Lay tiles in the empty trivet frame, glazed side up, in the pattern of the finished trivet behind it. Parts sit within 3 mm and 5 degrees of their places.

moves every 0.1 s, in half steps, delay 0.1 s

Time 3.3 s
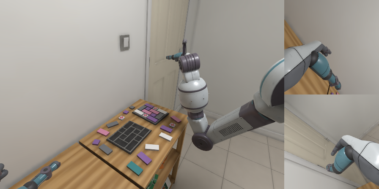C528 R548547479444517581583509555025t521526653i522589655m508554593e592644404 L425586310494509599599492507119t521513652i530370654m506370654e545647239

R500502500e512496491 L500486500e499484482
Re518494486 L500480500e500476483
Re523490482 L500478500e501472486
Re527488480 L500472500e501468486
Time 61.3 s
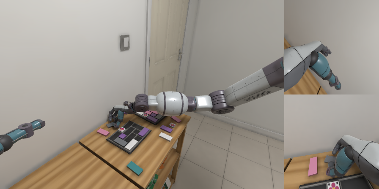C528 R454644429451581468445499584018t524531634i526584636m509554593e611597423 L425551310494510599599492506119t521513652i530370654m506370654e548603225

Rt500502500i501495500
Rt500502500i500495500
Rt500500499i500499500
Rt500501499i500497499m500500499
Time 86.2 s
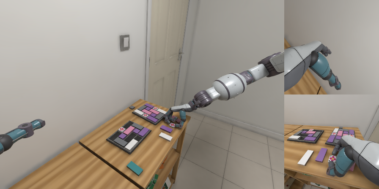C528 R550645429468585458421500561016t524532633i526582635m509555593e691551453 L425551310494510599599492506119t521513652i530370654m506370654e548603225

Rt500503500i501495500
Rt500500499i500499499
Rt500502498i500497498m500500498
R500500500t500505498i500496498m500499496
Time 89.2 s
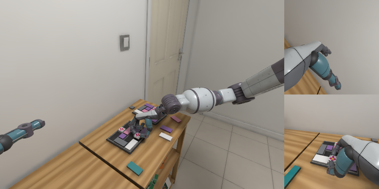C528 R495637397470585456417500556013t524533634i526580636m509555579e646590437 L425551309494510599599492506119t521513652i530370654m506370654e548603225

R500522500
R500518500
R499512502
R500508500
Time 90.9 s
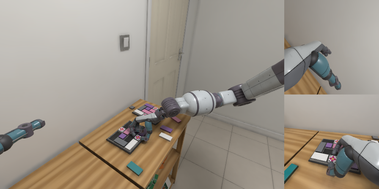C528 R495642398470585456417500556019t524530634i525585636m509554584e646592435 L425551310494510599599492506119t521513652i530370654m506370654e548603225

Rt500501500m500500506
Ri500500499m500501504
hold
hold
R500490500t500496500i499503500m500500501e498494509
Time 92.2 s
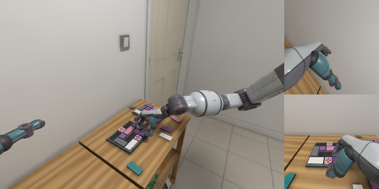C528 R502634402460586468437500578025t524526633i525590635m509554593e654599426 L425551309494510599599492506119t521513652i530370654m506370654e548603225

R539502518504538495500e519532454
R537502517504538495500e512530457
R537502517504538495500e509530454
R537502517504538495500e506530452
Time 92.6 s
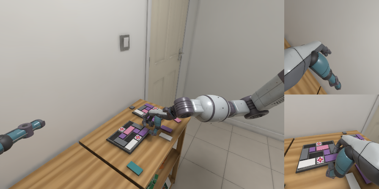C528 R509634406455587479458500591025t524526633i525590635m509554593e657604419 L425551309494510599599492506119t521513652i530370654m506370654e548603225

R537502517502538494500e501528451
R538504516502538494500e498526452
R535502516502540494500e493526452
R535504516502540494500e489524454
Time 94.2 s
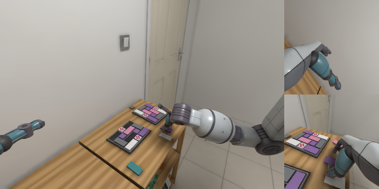C528 R538638420468592523557500582025t524526633i525590635m509554593e650622377 L425551309494510599599492507119t521513652i530370654m506370654e548603225

hold
R500500500
hold
hold
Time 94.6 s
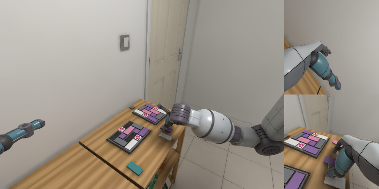C528 R538638420469592523558499582025t524526633i525590635m509554593e649622377 L425551309494510599599492506119t521513652i530370654m506370654e548603225

hold
R500516500t500504500i500497500
R503530500t500505500i500495500
R503530500
R500520500t500503500i500495500
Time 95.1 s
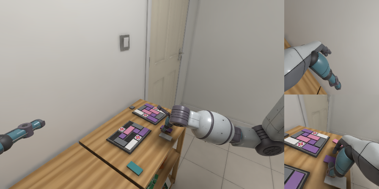C528 R538642420469592523558499582021t524529634i525588635m509554593e650622376 L425551310494510599599492506119t521513652i530370654m506370654e548603225

Ri500495500
Ri501495500
Rt500502500i501495500
Rt500503500i501495500
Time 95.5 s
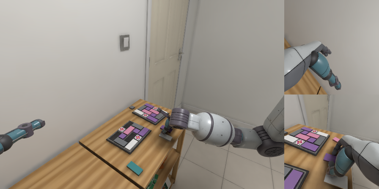C528 R538644420469592523558499582015t524532634i526581635m509554593e651622376 L425551309494510599599492506119t521513652i530370654m506370654e548603225

Rt500504500i500495500
Rt500501499i500498499
R500500500t500503498i500497498m500500497
R500492500t501505497i501495497m500499496
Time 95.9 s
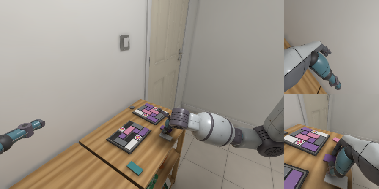C528 R538644420469592523558499582014t524533634i526579636m509554593e651622376 L425551309494510599599492506119t521513652i530370654m506370654e548603225

R498480499500498500500e497496510
R490466497500490500500t500506498i501493497m500500496e495496516
R480460497500482500500m500500496e490500503
R465468494500474500500m500500496e487504491
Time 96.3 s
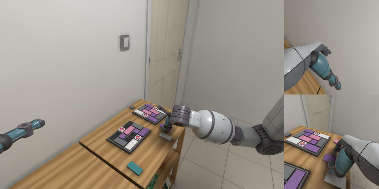C528 R537639420468592521553499585013t524533634i526580636m509554587e650621378 L425551310494510599599492506119t521513652i530370654m506370654e548603225

R448476489500466500500m500500496
R441482486500462500500
R438484487500462503500m500500496
R438490487499462502500
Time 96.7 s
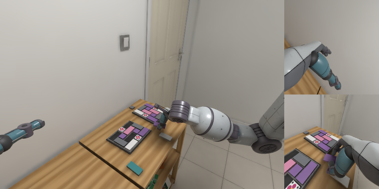C528 R525634417464592513531499595013t524533634i526580636m509554583e647621380 L425551309494510599599492506119t521513652i530370654m506370654e548603225

R436496485499462502500e484488543
R435498484499462502500m500501498e482486544
R435500487499462502500e484486543
R435500487499462502500e479486542
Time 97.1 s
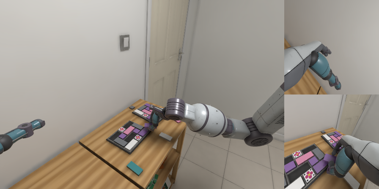C528 R510633413462592501500499600013t524533634i526580636m509555579e641618390 L425551309494510599599492507119t521513652i530370654m506370654e548603225

R438500487499462502500
R436498485499460502500
R436500485499460502500
R433500486499462502500
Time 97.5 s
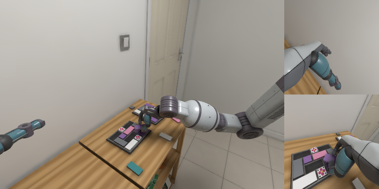C528 R498633410463593491475500597013t524533634i526580636m509555579e637616396 L425551310494510599599492507119t521513652i530370654m506370654e548603225

R435500487499462502500e467478545
R436498485499462502500e466476547
R435500487499462502500
R433500486499462502500
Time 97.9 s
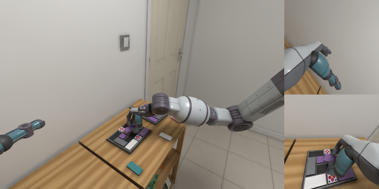C528 R484633407468593481449500586013t524533634i526580636m509555579e629612405 L425551310494510599599492507119t521513652i530370654m506370654e548603225

R435502484499462502500
R435504484499462502500
R436508485499462502500
R448516489499466502500
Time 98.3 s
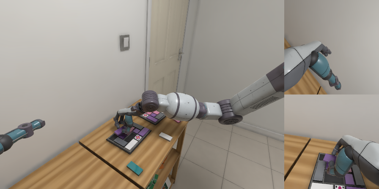C528 R468634403476593472425500566013t524533634i526580636m509555579e616604413 L425551310494510599599492507119t521513652i530370654m506370654e548603225

R463522493499472502500
R481516496499484502500
R494504501
hold
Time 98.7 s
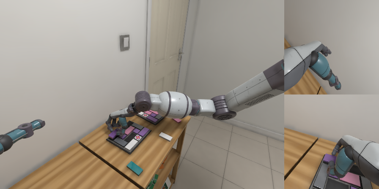C528 R463638402479593469417500555013t524533634i526580636m509555579e611602416 L425551310494510599599492507119t521513652i530370654m506370654e548603225

R502498501499500502500
R500500500
hold
hold
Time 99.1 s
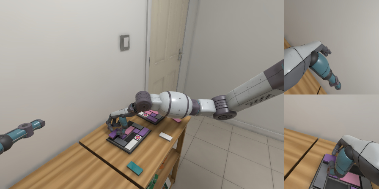C528 R463637402479592468417500555013t524533634i526580636m509555579e612602416 L425551310494510599599492506119t521513652i530370654m506370654e548603225

hold
R499508502500502500500
R497516500
R498518499
R500514500e502498501
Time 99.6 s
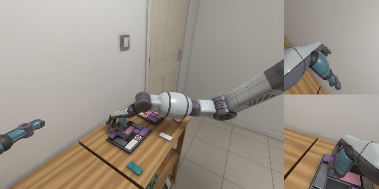C528 R463639402478592469417500556013t524533634i526580636m509555579e612602415 L425551309494510599599492506119t521513652i530370654m506370654e548603225

R500512500e502498504
R499506502
R500504500
R500502500
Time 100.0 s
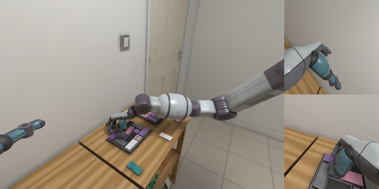C528 R463641402478592469417500556013t524533634i526580636m509555579e612602415 L425551310494510599599492506119t521513652i530370654m506370654e548603225

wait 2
Rt500503499i501496499
Rt499500500i500499500
Rt500499500i500501500
hold
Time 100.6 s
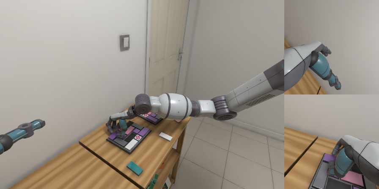C528 R463641402478592469417500556013t524533634i526580636m509555579e612602415 L425551309494510599599492506119t521513652i530370654m506370654e548603225

Rt500498500i500502500
Rt500498500i500502500
Rt500495501i500503500
hold
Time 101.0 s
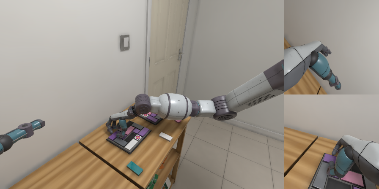C528 R463641402479592469417500556016t524532633i526582636m509555579e612602415 L425551309494510599599492506119t521513652i530370654m506370654e548603225

Rt500496501
hold
Rt499498500
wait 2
R500490500t500495500i499505499m500499505
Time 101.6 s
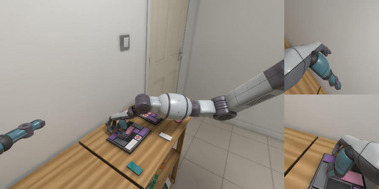C528 R463641402479592469417500556021t524528634i526584636m509555579e612602415 L425551309494510599599492506119t521513652i530370654m506370654e548603225

R503478500t500494500i499506499m500499508
R509468502499492502500t500497500m500499509
R519468501499482502500t500502500m500500508
R533476502496472502500m500501506
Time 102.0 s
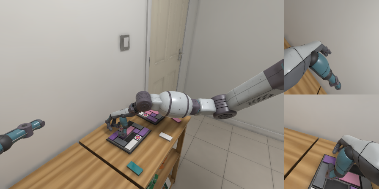C528 R465636402480592467414499551027t524524634i525590635m509553589e613600419 L425551309494510599599492506119t521513652i530370654m506370654e548603225

R546490504496466502500
R556500504494464501500
R559500504494462501500
R561500505494462501500
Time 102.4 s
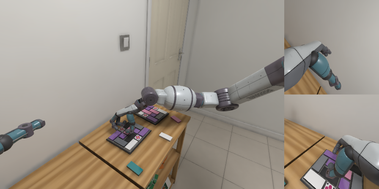C528 R475635402487591461405499530026t524526634i525590635m509554592e620596428 L425551310494510599599492506119t521513652i530370654m506370654e548603225

R560500502494462501500
R560502502493462500500
R559500504494462498500
R561500505494462498500
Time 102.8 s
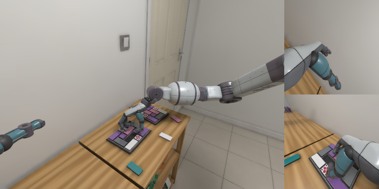C528 R488635402498590457400499503026t524526634i525590635m509554592e628589437 L425551309494510599599492506119t521513652i530370654m506370654e548603225

R560500502494462498500
R560502502494462498500
R559502504494462498500
R560502502494462498500
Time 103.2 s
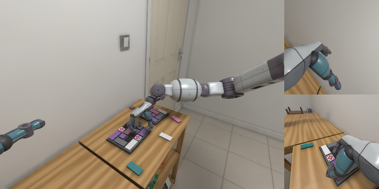C528 R504635403513588455404500472026t524526634i525590635m509554592e634583443 L425551309494510599599492506119t521513652i530370654m506370654e548603225

R560500502495462496500
R560500502495462496500
R560500502495462496500
R560504502496462495500
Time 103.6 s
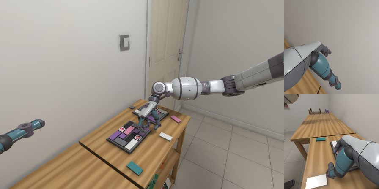C528 R516634403524587457413500450026t524526634i525590635m509554592e635581445 L425551310494510599599492506119t521513652i530370654m506370654e548603225

R560504502496460495500
R560506502496460495500
R559510501498462496500
R549518501498466496500
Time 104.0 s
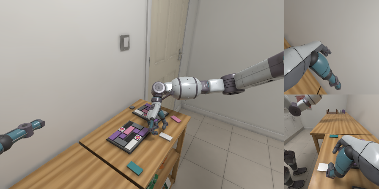C528 R529635403538586464431500428026t524526634i525590635m509554592e635580447 L425551310494510599599492506119t521513652i530370654m506370654e548603225

R534522500498472496500
R517516500498484496500
hold
R500500500
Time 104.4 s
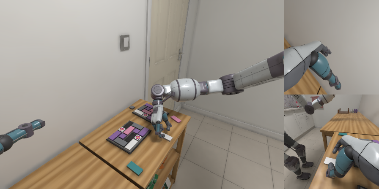C528 R536639404544584470443500418026t524526634i525590635m509554592e634580446 L425551310494510599599492506119t521513652i530370654m506370654e548603225

hold
hold
hold
R502516501500502500500t500502500i500498500
R503532500500504500500t500505499i500495500
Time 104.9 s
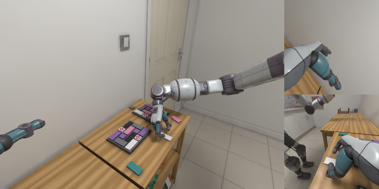C528 R536640404544584470443501418025t524526634i525590635m509554592e634580446 L425551309494510599599492506119t521513652i530370654m506370654e548603225

R503532500500504500500
R500520500t500504500i500495500
Ri500495500
Rt500502500i500495500
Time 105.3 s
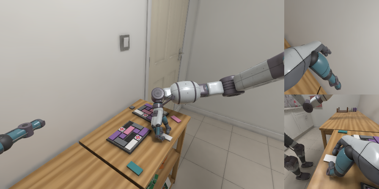C528 R536645404544584469441500419018t524531633i525584635m509554592e634582445 L425551310494510599599492506119t521513652i530370654m506370654e548603225

Rt500502500i500495500
Rt500503500i500495500
Rt500502500i500498500
Rt500501499
Rt501503498i501496498m500500497
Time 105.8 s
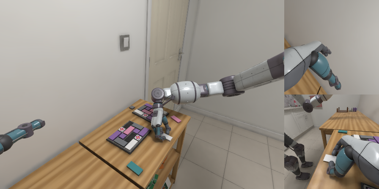C528 R536644404544584469441501419014t524533634i526580636m509554592e634582445 L425551309494510599599492506119t521513652i530370654m506370654e548603225

R500492500t501504498i501495497m500499496
R500480500500502500500
R493466502500508500500t500506498i501493497m500500496
R485460507500516500500m500500496
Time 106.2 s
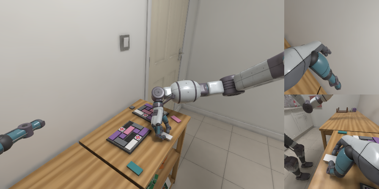C528 R535641404543584468439501420013t525533634i526580635m509554588e635581446 L425551310494510599599492506119t521513652i530370654m506370654e548603225

R472464514500526500500m500500496
R463474517498534499500m500500496
R459482519498536499500e512492507
R456486520500536500500m500500496e512492507
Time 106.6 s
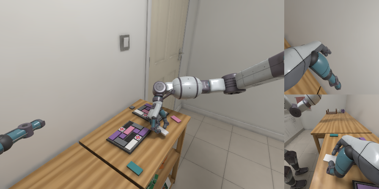C528 R529635406537584460425501434013t525533634i526580635m509554583e637579447 L425551309494510599599492506119t521513652i530370654m506370654e548603225

R453490520502536501500
R453494520499536502500
R455498521499538502500m500502498
R455500521502538501500
